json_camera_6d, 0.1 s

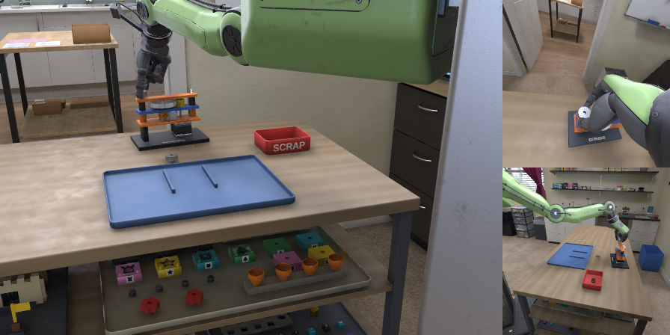R -250 -175 1185, -29 92 25, 5 -25 97, 11, tips 15 29 124, 16 65 125, 7 45 63, -10 42 56. Base. Camera 1245, -1 -93 -36
{"arm": {"position": [-0.250, -0.175, 1.185], "rotation": [-0.956, -0.294, -0.021, 0.055, -0.248, 0.967], "gripper": 0.011, "thumb": [0.015, 0.029, 0.124], "index": [0.016, 0.065, 0.125], "middle": [0.007, 0.045, 0.063], "ring": [-0.010, 0.042, 0.056]}, "base": [0.000, 0.000, 0.000]}

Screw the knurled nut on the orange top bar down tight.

{"arm": {"position": [-0.249, -0.175, 1.186], "rotation": [-0.830, -0.552, 0.074, 0.245, -0.242, 0.939], "gripper": 0.000, "thumb": [0.016, 0.043, 0.120], "index": [0.017, 0.053, 0.122], "middle": [0.007, 0.045, 0.063], "ring": [-0.010, 0.042, 0.056]}, "base": [0.000, 0.000, 0.000]}
